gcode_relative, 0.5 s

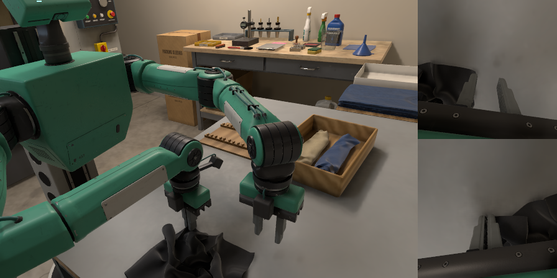R 526 -97 14, 0 0 -100, 97 -24 0, 3. L 721 -95 75, 0 0 -100, 100 -9 0, 33. Base. Camera 827 -490 514, -45 76 -48, 88 48 -6

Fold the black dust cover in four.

T1 G91 G1 X-13.3 Y1.4 Z11.7 A-0.4 B-0.2 C2.3 S5.1
T2 G91 G1 X-15.3 Y-3.8 Z-8.7 A-0.4 B-0.1 C0.5 S33.1
